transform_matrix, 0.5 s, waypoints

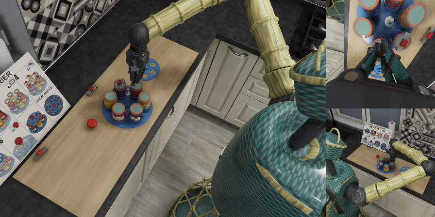R 669 -122 1068, 0 0 -100, 99 11 0, 15. Base. Camera 233 544 2036, 22 -51 -83, -84 -54 11
matrix: -0.109 0.994 0.001 0.669 0.994 0.109 -0.001 -0.122 -0.001 0.001 -1.000 1.068; gripper: 0.015
base: 0.000 0.000 0.000

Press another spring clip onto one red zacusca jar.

matrix: -0.093 0.996 -0.003 0.667 0.996 0.093 0.001 -0.121 0.002 -0.003 -1.000 1.062; gripper: 0.000
